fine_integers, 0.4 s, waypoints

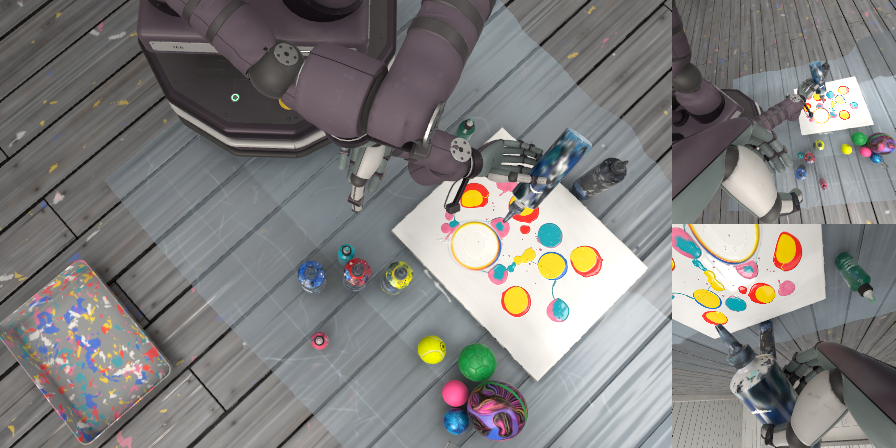R 388 599 307, 19 97 14, -54 23 -81, 52, tips 15 8 140, 21 74 141, 5 75 141, -12 71 136, -27 69 121. L 545 213 715, 55 -7 -83, 77 -34 54, 30, tips 15 -19 140, 21 -64 141, 4 -64 141, -12 -65 136, -28 -67 121. Camera 749 181 1505, -20 -1 -98, -4 100 0
38789,59861,30730,-13202,5649,3470,5179,1519,770,13998,2109,7443,14108,453,7455,14089,-1228,7137,13619,-2739,6895,12074,54467,21328,71482,22178,15215,6093,2992,1504,-1934,13976,2061,-6434,14070,385,-6417,14055,-1222,-6507,13568,-2752,-6731,12102

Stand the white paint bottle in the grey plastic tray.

38801,59868,30783,-13210,5638,3457,3686,1414,3766,13396,2077,5448,13513,497,6070,13608,-1146,6619,13502,-2741,6880,12072,54466,21300,71463,22179,15213,6094,3034,1529,-1938,14022,2058,-6429,14072,387,-6434,14062,-1220,-6513,13565,-2750,-6736,12098
